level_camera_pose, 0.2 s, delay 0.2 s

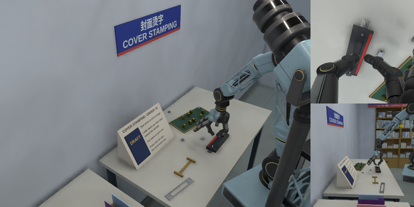R 338 976 1205, -5 100 5, -92 -6 39, 9, tips 0 -17 175, 30 116 164, 0 15 178, -30 117 164. Base. Camera 1067, -1 53 85, 100 2 0
R584744551495600505408494539009t500500500i500500500m500500500r500500500 B500500500

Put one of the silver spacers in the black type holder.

R578742557494598520401496490033t500488501i500508493m500513501r500508493
